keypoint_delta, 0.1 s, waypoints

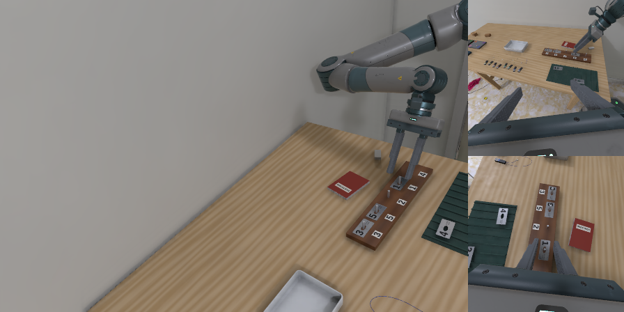R 351 684 781, -34 87 -35, -71 0 70, 40. L 614 514 436, -69 66 28, 34 -4 94, 128. Camera 1550, -10 57 82, 98 18 0

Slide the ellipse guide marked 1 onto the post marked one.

R485425485500500500500500500 L500500500500501501500500501
